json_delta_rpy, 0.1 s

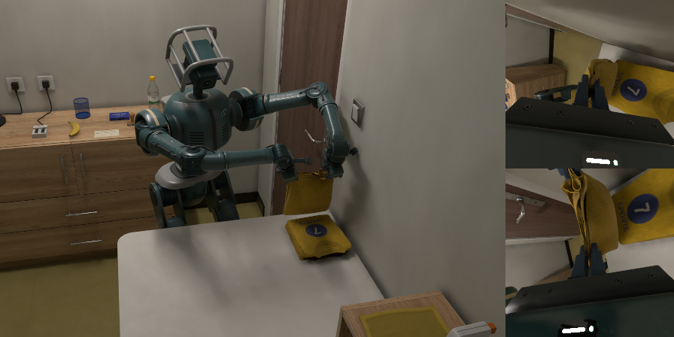R 413 201 1044, -28 59 -76, 80 -30 -52, 7. L 447 346 1023, -46 26 -85, 81 -28 -52, 7. Base. Camera 1692 -899 2077, -70 50 -51, 56 83 3

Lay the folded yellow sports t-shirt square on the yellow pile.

{"right": {"position": {"x": 0.5, "y": 1.3, "z": -3.9}, "rotation": {"roll": -0.4, "pitch": -0.7, "yaw": -0.4}, "grip": 0.04}, "left": {"position": {"x": 1.0, "y": 0.3, "z": -4.0}, "grip": 0.06}}
